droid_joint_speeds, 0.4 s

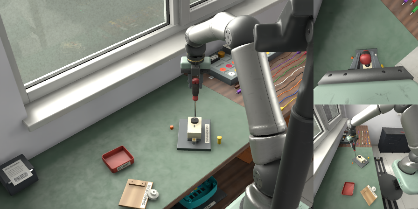R joints 26 35 3 88 -4 55 26, 570 -244 164, 4 -4 -100, -74 -68 0, 29. Torso joints 405. Base. Camera -283 645 1026, 62 -49 -61, -66 -75 -6

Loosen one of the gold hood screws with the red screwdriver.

[0.01, -0.06, 0.03, 0.09, 0.05, 0.08, -0.01, 0.76, 0.000, 0.000, 0.000, 0.000]
